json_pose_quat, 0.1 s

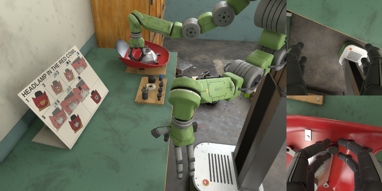R 640 -223 62, 1 0 -100, 98 20 1, 14, tips 18 -15 146, 18 15 147, -18 14 147, -18 -16 147. L 362 507 125, 0 0 -100, 36 -93 0, 126, tips 18 74 147, 18 -74 147, -18 -74 147, -18 74 147. Base. Camera 387 979 730, 14 -78 -61, -99 -17 -2
{"right": {"position": [0.640, -0.223, 0.062], "rotation": [0.002, 0.632, 0.775, 0.002], "gripper": 0.014, "thumb": [0.018, -0.015, 0.146], "index": [0.018, 0.015, 0.147], "middle": [-0.018, 0.014, 0.147], "ring": [-0.018, -0.016, 0.147]}, "left": {"position": [0.362, 0.507, 0.125], "rotation": [0.000, -0.983, -0.181, -0.001], "gripper": 0.126, "thumb": [0.018, 0.074, 0.147], "index": [0.018, -0.074, 0.147], "middle": [-0.018, -0.074, 0.147], "ring": [-0.018, 0.074, 0.147]}, "base": [0.000, 0.000, 0.000]}

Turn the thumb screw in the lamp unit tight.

{"right": {"position": [0.639, -0.223, 0.072], "rotation": [0.001, 0.436, 0.900, 0.002], "thumb": [0.018, -0.015, 0.147], "middle": [-0.018, 0.015, 0.147], "ring": [-0.018, -0.015, 0.147]}}
